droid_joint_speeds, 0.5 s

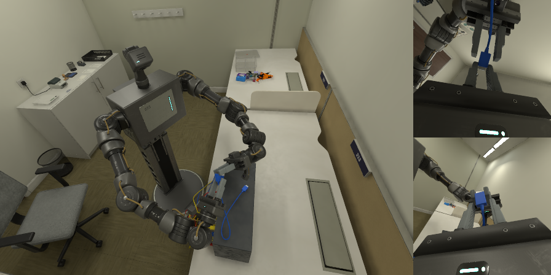R joints 69 24 -69 47 8 89 -129, 651 -130 475, -27 89 38, 79 -2 62, 34. L joints 74 7 -64 54 -27 56 22, 633 -110 498, -20 -95 23, 79 -2 62, 20. Torso joints 808. Base. Camera 924 -430 1127, -51 49 -71, 75 66 -9

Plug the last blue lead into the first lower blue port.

[0.00, 0.00, 0.00, 0.01, 0.00, 0.00, 0.00, 0.69, 0.00, 0.00, 0.00, 0.01, 0.00, -0.01, 0.00, 1.00, 0.000, 0.000, 0.000, 0.000]
